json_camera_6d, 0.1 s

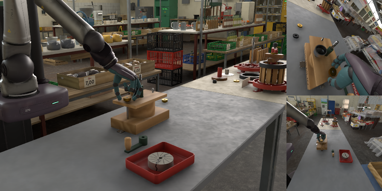R -61 5 1110, 1 96 28, 99 -4 11, 38, tips 15 20 124, 23 73 126, 7 73 125, -10 40 66, -22 39 60. Base. Camera 446, -1 -96 -28
{"arm": {"position": [-0.061, 0.005, 1.110], "rotation": [-0.116, -0.281, 0.953, 0.993, -0.038, 0.110], "gripper": 0.038, "thumb": [0.015, 0.020, 0.124], "index": [0.023, 0.073, 0.126], "middle": [0.007, 0.073, 0.125], "ring": [-0.010, 0.040, 0.066], "little": [-0.022, 0.039, 0.060]}, "base": [0.000, 0.000, 0.000]}

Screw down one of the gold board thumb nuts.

{"arm": {"position": [-0.061, 0.004, 1.111], "rotation": [-0.370, -0.260, 0.892, 0.929, -0.108, 0.354], "gripper": 0.039, "thumb": [0.015, 0.020, 0.124], "index": [0.023, 0.074, 0.126], "middle": [0.006, 0.074, 0.125], "ring": [-0.010, 0.040, 0.066], "little": [-0.021, 0.039, 0.060]}, "base": [0.000, 0.000, 0.000]}
